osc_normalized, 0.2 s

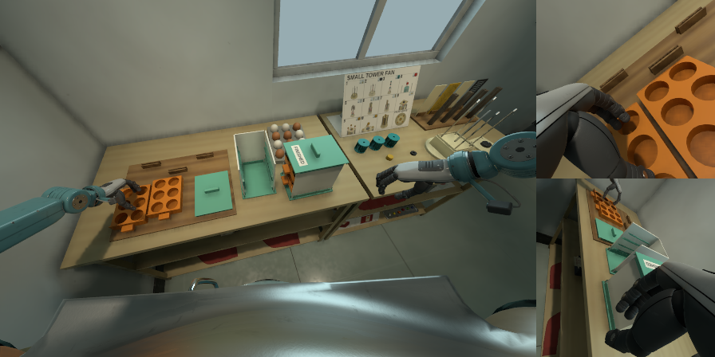R 340 -353 253, 3 2 -100, 51 86 3, 25, tips 15 27 125, 21 67 125, 5 67 125. L 473 495 63, 2 -12 -99, -98 -17 0, 67, tips 15 -6 125, 21 -89 125, 4 -88 125. Base. Head -3 55. Camera 110 -4 675, 57 -3 -82, -5 -100 0

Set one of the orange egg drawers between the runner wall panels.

[0.000, 0.000, 0.000, 0.000, 0.000, 0.000, 0.47, 0.000, 0.000, 0.000, 0.000, 0.000, 0.000, 0.000, 0.000, 0.000, 0.002, 0.006, -0.006, 0.000, 0.000, 0.000, -0.66, 0.000, 0.007, 0.000, 0.000, -0.007, 0.000, 0.000, -0.007, 0.000, 0.000, 0.000, 0.000, 0.000, 0.000]
